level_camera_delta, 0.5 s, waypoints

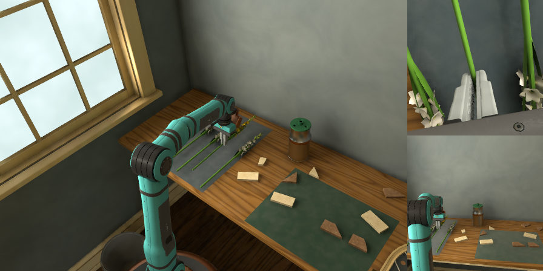R -32 1226 1341, -7 99 -8, -73 0 68, 5. Camera 1281, -7 66 75, 99 11 0

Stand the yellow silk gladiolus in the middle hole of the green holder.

R557371487529494482499
